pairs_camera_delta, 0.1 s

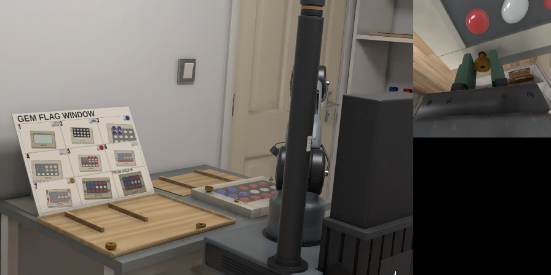R 303 134 2097, -7 98 18, -58 -19 79, 25. Base. Camera 561, 7 -98 -18

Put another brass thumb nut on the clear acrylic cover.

position x=+1 y=+5 z=+1 grip=-4 | base forward=+0 left=+0 turn_left=+0.0
